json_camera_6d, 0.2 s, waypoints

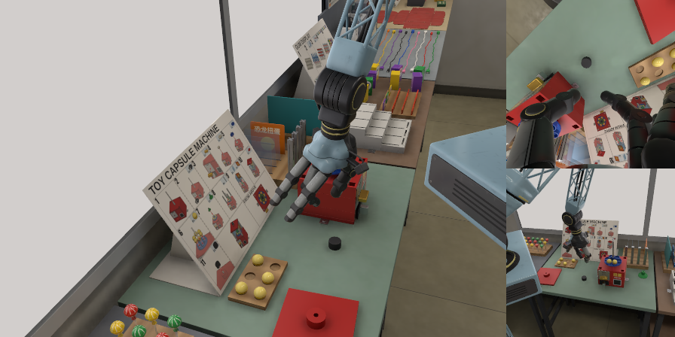R 173 61 1089, 0 78 62, -86 32 -40, 36, tips 0 -30 176, 30 125 157, 0 29 179, -30 124 157. Camera 785, -7 -85 -52
{"arm": {"position": [0.173, 0.061, 1.089], "rotation": [0.514, 0.534, -0.671, -0.858, 0.317, -0.405], "gripper": 0.036, "thumb": [0.000, -0.030, 0.176], "index": [0.030, 0.125, 0.157], "middle": [0.000, 0.029, 0.179], "ring": [-0.030, 0.124, 0.157]}}

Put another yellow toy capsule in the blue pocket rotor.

{"arm": {"position": [0.138, 0.098, 1.066], "rotation": [0.568, 0.490, -0.662, -0.823, 0.341, -0.454], "gripper": 0.036, "thumb": [0.000, -0.031, 0.176], "index": [0.030, 0.124, 0.157], "middle": [0.000, 0.029, 0.178], "ring": [-0.030, 0.124, 0.157]}}
